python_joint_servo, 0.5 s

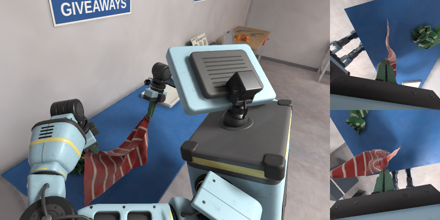R joints 103 42 -64 109 100 -93 78, 449 -131 1122, 3 35 -94, -16 -92 -35, 2. L joints 119 46 -85 97 113 -88 -61, 483 184 1132, -4 -32 -95, 91 -40 9, 2. Torso joints 471. Base. Camera 19 555 1694, 38 -74 -56, -86 -50 8
right.servo_j([1.789, 0.725, -1.121, 1.901, 1.742, -1.621, 1.367])
right.gripper.move(0.002)
left.servo_j([2.078, 0.800, -1.488, 1.698, 1.964, -1.541, -1.060])
left.gripper.move(0.002)
torso.move(0.471)
base.move(0.000, 0.000, 0.000)

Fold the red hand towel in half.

right.servo_j([1.859, 0.735, -1.053, 1.708, 1.848, -1.710, 1.292])
right.gripper.move(0.000)
left.servo_j([2.145, 0.838, -1.461, 1.663, 2.053, -1.537, -0.806])
left.gripper.move(0.000)
